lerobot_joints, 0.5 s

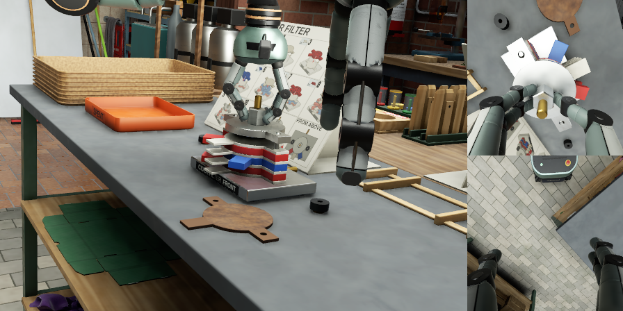R joints 43 -17 72 -13 -115 -84, 599 -107 230, 0 0 -100, 0 100 0, 126, tips 0 -75 146, 12 74 147, -12 74 147. L joints 13 38 87 37 -100 6, 478 467 124, 2 0 -100, -99 -14 -2, 21, tips 0 19 144, 12 -20 146, -12 -19 146. Torso joints 813. Base. Camera 572 -516 317, -12 96 -27, 99 15 9
{"right_j1.pos": 42.8, "right_j2.pos": -16.7, "right_j3.pos": 72.0, "right_j4.pos": -13.5, "right_j5.pos": -115.3, "right_j6.pos": -84.4, "right_grip.pos": 100, "right_thumb_x.pos": 0.0, "right_thumb_y.pos": -74.9, "right_thumb_z.pos": 145.6, "right_index_x.pos": 11.5, "right_index_y.pos": 73.7, "right_index_z.pos": 146.7, "right_middle_x.pos": -11.5, "right_middle_y.pos": 73.7, "right_middle_z.pos": 146.7, "left_j1.pos": 13.1, "left_j2.pos": 38.1, "left_j3.pos": 87.2, "left_j4.pos": 37.4, "left_j5.pos": -99.8, "left_j6.pos": 6.5, "left_grip.pos": 17, "left_thumb_x.pos": 0.0, "left_thumb_y.pos": 19.1, "left_thumb_z.pos": 144.2, "left_index_x.pos": 11.5, "left_index_y.pos": -19.9, "left_index_z.pos": 146.1, "left_middle_x.pos": -11.5, "left_middle_y.pos": -19.0, "left_middle_z.pos": 146.3, "t1.pos": 813.2, "forward.pos": 0.0, "left.pos": 0.0, "turn_left.pos": 0.0}

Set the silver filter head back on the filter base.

{"right_j1.pos": 42.9, "right_j2.pos": -16.7, "right_j3.pos": 71.8, "right_j4.pos": -13.5, "right_j5.pos": -115.2, "right_j6.pos": -84.3, "right_grip.pos": 100, "right_thumb_x.pos": 0.0, "right_thumb_y.pos": -74.9, "right_thumb_z.pos": 145.6, "right_index_x.pos": 11.5, "right_index_y.pos": 73.6, "right_index_z.pos": 146.8, "right_middle_x.pos": -11.5, "right_middle_y.pos": 73.6, "right_middle_z.pos": 146.8, "left_j1.pos": 12.9, "left_j2.pos": 37.0, "left_j3.pos": 85.5, "left_j4.pos": 36.1, "left_j5.pos": -98.1, "left_j6.pos": 5.5, "left_grip.pos": 24, "left_thumb_x.pos": 0.0, "left_thumb_y.pos": 23.9, "left_thumb_z.pos": 144.9, "left_index_x.pos": 11.5, "left_index_y.pos": -24.5, "left_index_z.pos": 146.7, "left_middle_x.pos": -11.5, "left_middle_y.pos": -24.1, "left_middle_z.pos": 146.8, "t1.pos": 813.4, "forward.pos": -0.2, "left.pos": 0.1, "turn_left.pos": 0.0}
